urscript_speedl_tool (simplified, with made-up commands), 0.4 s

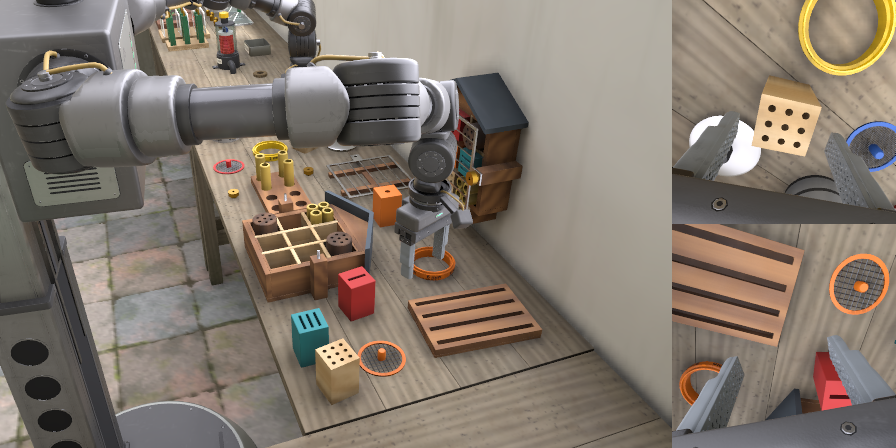R 152 638 875, 0 100 0, -73 0 -68, 74. L -91 684 1635, 0 100 0, -73 0 68, 76. Base. Camera 1585, 0 54 84, 100 0 0

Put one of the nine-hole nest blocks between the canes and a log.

right: speedl(in_tool([0.000, 0.000, 0.000, 0.00, 0.00, 0.00]), a=5)
right: rq_move(83)
left: speedl(in_tool([0.000, 0.001, 0.017, 0.00, 0.00, 0.00]), a=5)
left: rq_move(115)
set_base([0.000, 0.000, 0.000])
